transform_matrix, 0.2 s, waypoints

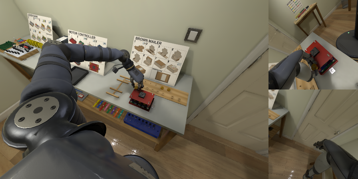R 357 -451 331, 0 0 -100, 100 0 0, 96, tips 15 -12 123, 21 106 124, 4 106 125, -13 107 122, -28 104 102. L 476 323 92, 0 3 -100, -7 100 3, 16, tips 16 -32 124, 24 -63 125, 5 -63 125, -10 -42 56, -22 -41 51. Base. Head 38 50. Camera 110 48 622, 50 40 -77, 62 -78 0
right matrix: 0.000 1.000 0.000 0.357 1.000 0.000 0.000 -0.451 0.000 0.000 -1.000 0.331; gripper: 0.096; thumb: 0.015 -0.012 0.123; index: 0.021 0.106 0.124; middle: 0.004 0.106 0.125; ring: -0.013 0.107 0.122; little: -0.028 0.104 0.102
left matrix: -0.998 -0.070 0.002 0.476 -0.070 0.997 0.031 0.323 -0.004 0.031 -1.000 0.092; gripper: 0.016; thumb: 0.016 -0.032 0.124; index: 0.024 -0.063 0.125; middle: 0.005 -0.063 0.125; ring: -0.010 -0.042 0.056; little: -0.022 -0.041 0.051
base: 0.000 0.000 0.000
head: 0.670 0.880

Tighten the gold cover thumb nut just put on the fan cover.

right matrix: 0.000 1.000 0.000 0.357 1.000 0.000 0.001 -0.452 0.001 0.000 -1.000 0.331
left matrix: -0.918 0.397 0.012 0.477 0.397 0.917 0.025 0.322 -0.001 0.028 -1.000 0.093; gripper: 0.001; thumb: 0.017 -0.060 0.112; index: 0.021 -0.047 0.119; middle: 0.006 -0.051 0.119; little: -0.021 -0.041 0.052
head: 0.667 0.880
